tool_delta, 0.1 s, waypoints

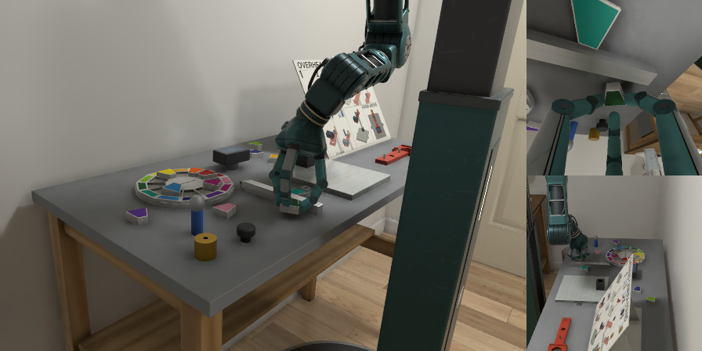R 63 282 696, -16 91 -37, 61 -20 -76, 27, tips 0 -24 152, 22 13 152, -14 8 149. Base. Camera 317, 2 32 95, 100 -5 0

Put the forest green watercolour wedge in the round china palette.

R416431481515487535486t500508497i490495496m501500500 B500500500
